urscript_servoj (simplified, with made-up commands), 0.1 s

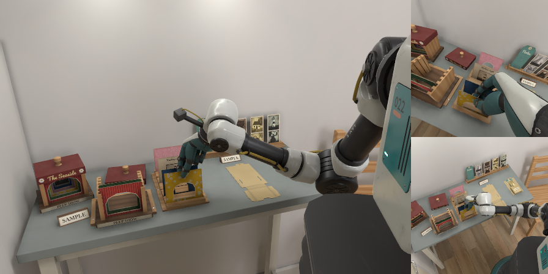R joints 3 31 118 8 -89 80, 454 -385 100, 28 26 -92, 47 -88 -10, 0, tips 15 41 123, 24 53 125, 7 53 125, -10 40 63, -21 39 57. Torso joints 364. Base. Camera 235 368 526, 18 -91 -38, -98 -19 -2
servoj([0.0548, 0.5413, 2.0661, 0.1437, -1.5486, 1.3949])
rq_move(255)
set_thumb([0.015, 0.041, 0.123])
set_index([0.024, 0.053, 0.125])
set_middle([0.007, 0.053, 0.125])
set_ring([-0.010, 0.040, 0.063])
set_little([-0.021, 0.039, 0.057])
set_torso([0.364])
set_base([0.000, 0.000, 0.0000])

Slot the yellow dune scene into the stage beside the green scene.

servoj([0.0957, 0.5825, 2.1155, 0.1740, -1.6259, 1.4029])
set_thumb([0.017, 0.054, 0.118])
set_index([0.022, 0.045, 0.123])
set_middle([0.006, 0.047, 0.122])
set_ring([-0.010, 0.040, 0.061])
set_little([-0.020, 0.040, 0.054])
